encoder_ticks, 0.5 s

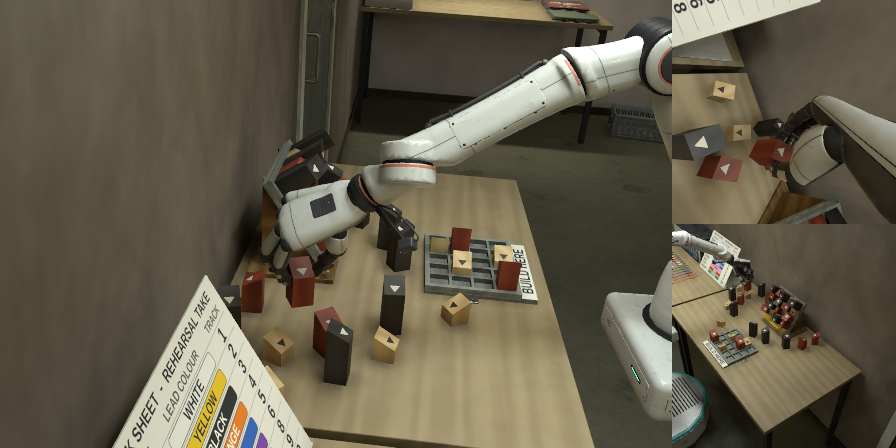R joints -8 25 97 -56 25 15, 772 23 167, 17 -46 -87, 95 32 1, 34, tips 21 37 176, 34 91 178, 9 93 178, -14 60 80, -31 59 72. Torso joints 508. Base. Camera 698 1163 814, 1 -90 -44, -100 -4 6
1952,2327,3149,1412,2333,2214,34,21,37,176,34,91,178,9,93,178,-14,60,80,-31,59,72,508,0,0,2048

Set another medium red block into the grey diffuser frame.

1950,2287,3190,1265,2541,2405,19,25,74,164,31,72,172,8,77,171,-14,60,79,-30,59,72,508,0,0,2048
